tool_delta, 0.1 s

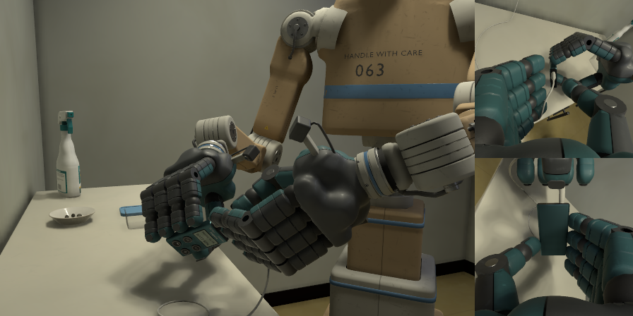R -78 210 628, -13 53 -84, -57 -73 -37, 41, tips 0 -35 180, 43 32 183, 14 32 183, -14 32 183, -43 31 183. L 12 169 569, -82 42 39, 13 -53 84, 26, tips 0 27 180, 43 -24 183, 14 -24 183, -14 -24 183, -43 -24 183. Camera 302, 0 14 99, 100 0 0

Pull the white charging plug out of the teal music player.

R500500500500500500485t500511498i500495499m500495499r500495499l500495499 L501500502502500499497t500497500i500502500m500502500r500502500l500502500
